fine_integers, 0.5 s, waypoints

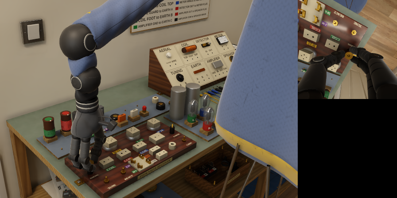R 517 234 67, 0 -1 -100, -37 93 -1, 12, tips 0 -17 176, 15 15 178, -15 20 177. Base. Camera -166 665 670, 65 -62 -44, -68 -73 4
51675,23384,6654,5955,-30840,227,1199,0,-1714,17647,1517,1501,17783,-1517,1968,17715,0,0,0

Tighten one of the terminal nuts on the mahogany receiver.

51337,23545,6763,-8696,-30273,143,0,0,-616,17194,1517,779,17497,-1517,1454,17522,5,0,1
